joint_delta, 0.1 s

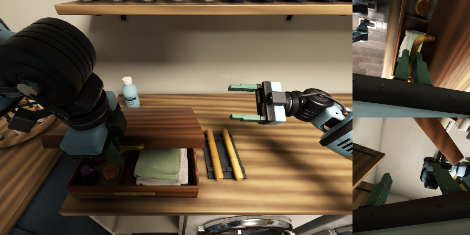R joints 72 57 -54 99 -21 53 -113, 486 -161 256, 4 100 2, -84 5 -54, 75. L joints 131 40 -91 131 -75 89 2, 343 134 232, 16 0 -99, 99 2 16, 10. Torso joints 476. Base. Head 0 42. Camera 148 0 503, 74 0 -67, 0 -100 0

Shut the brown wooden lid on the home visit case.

R501498500497500502500500 L444498474515493477516498 B500500500 E500500
